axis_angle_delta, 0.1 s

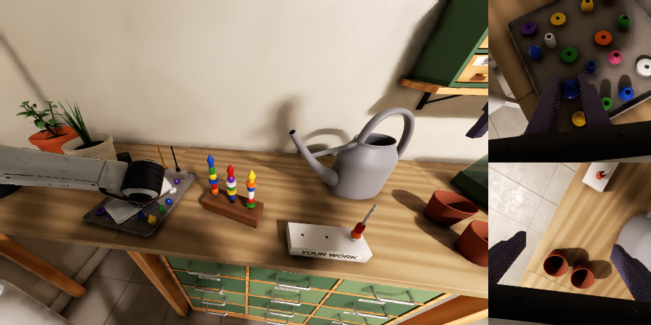R 392 -387 327, 0 0 -100, 94 34 0, 128. L 443 358 38, 29 54 -79, 88 -47 0, 28. Base. Head 6 35. Camera 158 9 442, 81 9 -57, 10 -99 0

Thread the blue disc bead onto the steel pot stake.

right position: 0.0 0.0 0.0
left position: -0.3 -0.4 3.4; rotation: 0.27 0.95 0.17 0.1; gripper: 0.0
base: 0.0 0.0 0.0
